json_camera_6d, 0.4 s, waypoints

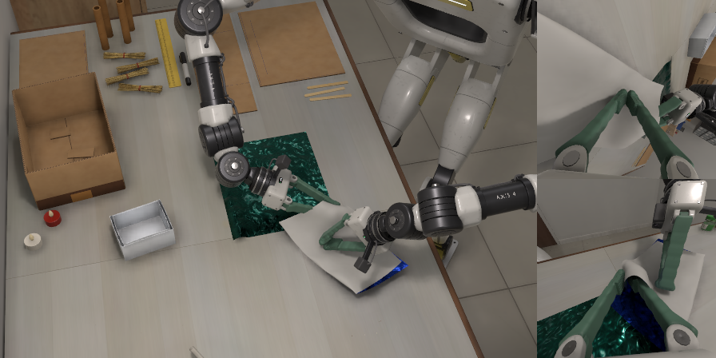R 148 71 1786, 92 37 10, -18 65 -74, 1. L 133 139 1751, -60 22 77, -63 -72 -28, 0. Camera 1422, -3 -66 -75
{"right": {"position": [0.148, 0.071, 1.786], "rotation": [0.338, -0.669, -0.662, -0.178, 0.645, -0.743], "gripper": 0.001}, "left": {"position": [0.133, 0.139, 1.751], "rotation": [-0.496, 0.657, -0.568, -0.631, -0.722, -0.284], "gripper": 0.000}}

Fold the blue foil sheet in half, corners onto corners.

{"right": {"position": [0.146, 0.080, 1.775], "rotation": [0.373, -0.832, -0.410, -0.068, 0.417, -0.907], "gripper": 0.000}, "left": {"position": [0.133, 0.141, 1.753], "rotation": [-0.495, 0.656, -0.569, -0.632, -0.722, -0.282], "gripper": 0.000}}
